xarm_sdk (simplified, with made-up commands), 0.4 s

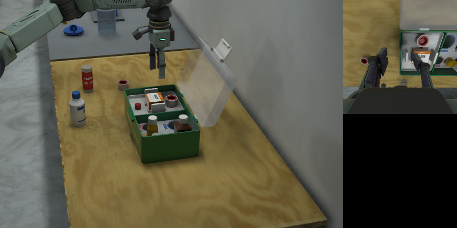R 747 -179 158, 1 0 -100, -27 -96 0, 62. Base. Camera 14 -1486 883, 44 74 -51, 86 -50 2
arm.set_servo_cartesian([747.0, -179.5, 158.1, -179.9, -0.4, -15.6])
arm.set_gripper_position(437)
base.move(0.0, 0.0, 0.0)

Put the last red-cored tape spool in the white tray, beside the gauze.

arm.set_servo_cartesian([728.8, -76.2, 137.9, -179.8, 0.0, -15.6])
base.move(0.2, -0.1, 0.0)
